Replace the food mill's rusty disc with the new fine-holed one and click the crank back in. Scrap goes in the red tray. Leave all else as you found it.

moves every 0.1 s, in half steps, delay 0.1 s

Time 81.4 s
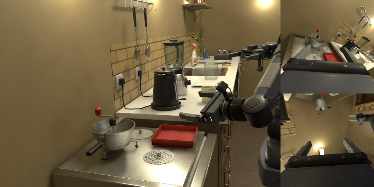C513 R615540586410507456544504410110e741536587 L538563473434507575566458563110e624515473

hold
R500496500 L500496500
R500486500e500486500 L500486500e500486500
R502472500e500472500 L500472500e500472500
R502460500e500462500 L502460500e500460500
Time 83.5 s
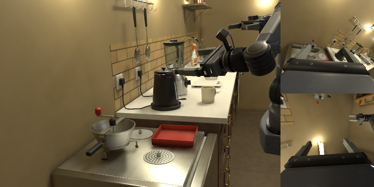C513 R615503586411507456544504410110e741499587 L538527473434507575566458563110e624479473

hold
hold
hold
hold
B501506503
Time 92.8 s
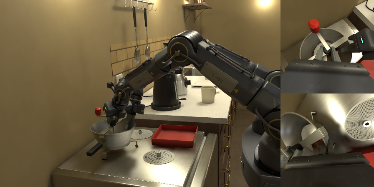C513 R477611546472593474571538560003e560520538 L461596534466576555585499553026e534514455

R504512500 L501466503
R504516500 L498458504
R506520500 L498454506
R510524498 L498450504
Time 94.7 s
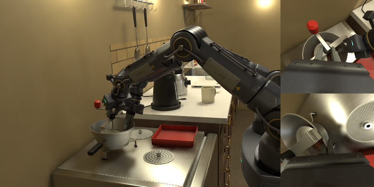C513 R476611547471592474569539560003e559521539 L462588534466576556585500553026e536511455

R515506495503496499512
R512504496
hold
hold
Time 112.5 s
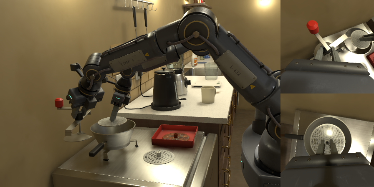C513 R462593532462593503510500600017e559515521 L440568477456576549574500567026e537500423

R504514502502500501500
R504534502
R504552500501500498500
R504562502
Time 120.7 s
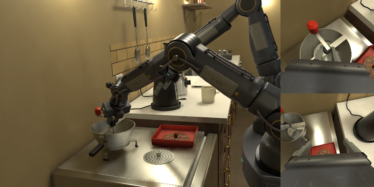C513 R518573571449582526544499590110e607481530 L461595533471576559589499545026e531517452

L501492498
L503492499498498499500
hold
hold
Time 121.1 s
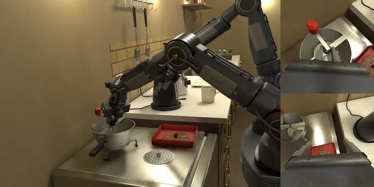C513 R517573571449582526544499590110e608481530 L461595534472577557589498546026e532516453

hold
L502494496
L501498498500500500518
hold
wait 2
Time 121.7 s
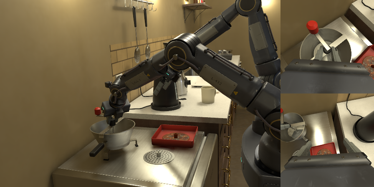C513 R518573571449582526544499590110e608481530 L461595534472577557589498546026e532516453

hold
L503504497
L504500495500500500516
L508486486
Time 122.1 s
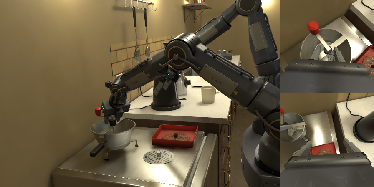C513 R518573571449582526544499590110e608481530 L461595534472577557589498546051e532516454

L515468474500500500540
L521448461500500500540
L524434452500500500536
L527424446
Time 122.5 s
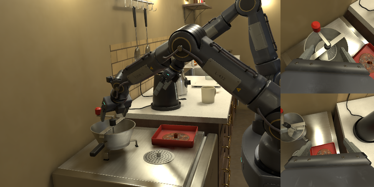C513 R517573571449582526544499590110e608481530 L464587527471577557589498546096e534510449

L528424449
L528422449
L526428452e532460453
L520442463
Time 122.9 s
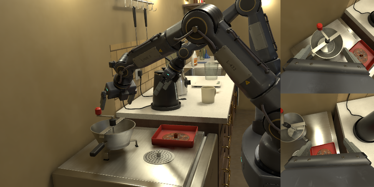C513 R518573571449582526544499590110e607481530 L470571516471577557589499546110e543498439

L513464475
L507480488
hold
hold
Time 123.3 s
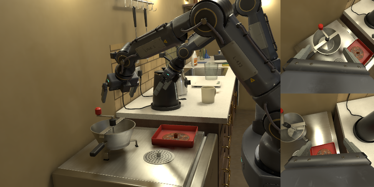C513 R517573571449582526544499590110e607481530 L472564512472577557589498546110e547493433

hold
hold
hold
hold
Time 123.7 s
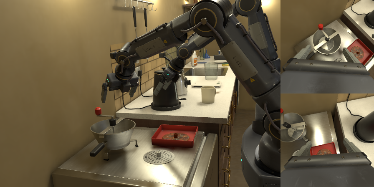C513 R517573571449582526544499590110e607481530 L472564512472577557589498546110e547493433

hold
hold
hold
hold
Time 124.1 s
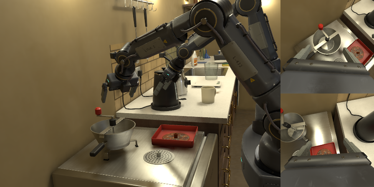C513 R517573571449582526544499590110e607481530 L472564512472577557589498546110e547493433

done
